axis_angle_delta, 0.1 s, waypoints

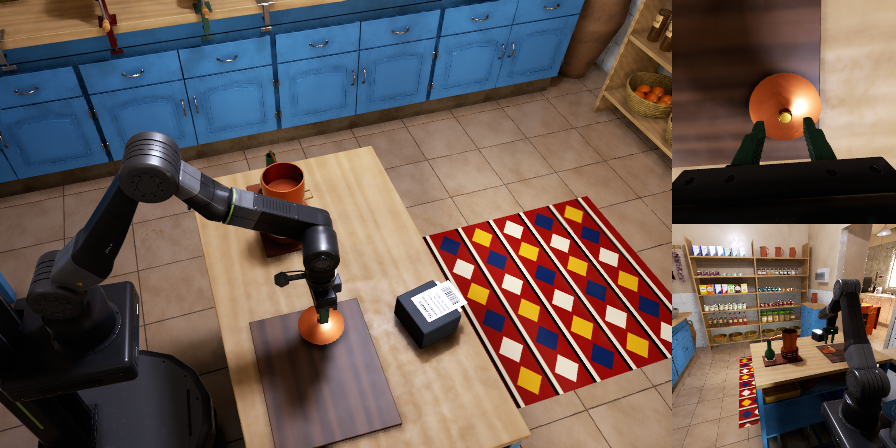R 629 -132 85, 0 0 -100, -6 100 0, 45. Base. Camera 488 -834 1212, 16 64 -75, 98 -22 2

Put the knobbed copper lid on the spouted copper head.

position: 0.0 0.2 0.0
base: 0.0 0.0 0.0
